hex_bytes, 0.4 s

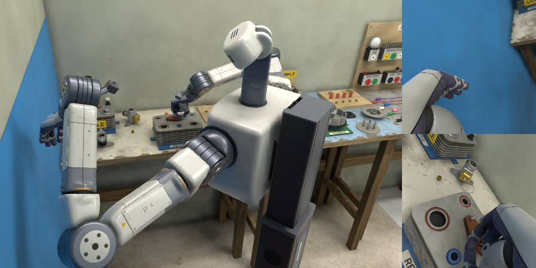R -66 767 1388, 0 100 0, -72 0 69, 0, tips 16 41 106, 19 50 107, 6 46 62, -10 43 56, -22 42 51. L -321 540 806, 0 100 0, 79 0 -61, 96, tips 15 12 123, 21 -106 124, 4 -106 125, -13 -107 122, -28 -104 102. Base. Camera 879, 2 52 86, 100 -3 0

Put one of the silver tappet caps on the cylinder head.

7B17FA76C8018007F2EF67E670A83E7D990E83F8017E68448037DC8518037EC832800800800800800800000800800800800800800800800800800800800800800800800800800
